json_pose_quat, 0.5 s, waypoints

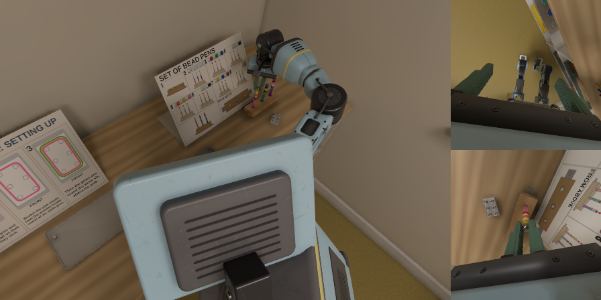R 61 -777 940, 1 0 -100, 99 -17 1, 11. L 339 136 1044, 0 0 -100, 0 -100 0, 110. Base. Camera 217 66 1741, -4 -55 -83, -100 -5 8
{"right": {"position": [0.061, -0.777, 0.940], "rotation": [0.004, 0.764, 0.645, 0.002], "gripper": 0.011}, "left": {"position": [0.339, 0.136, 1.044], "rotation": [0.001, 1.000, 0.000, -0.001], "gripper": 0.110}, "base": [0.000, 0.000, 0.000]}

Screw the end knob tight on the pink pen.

{"right": {"position": [0.062, -0.777, 0.941], "rotation": [0.004, 0.983, 0.184, 0.004], "gripper": 0.008}, "left": {"position": [0.340, 0.135, 1.044]}}
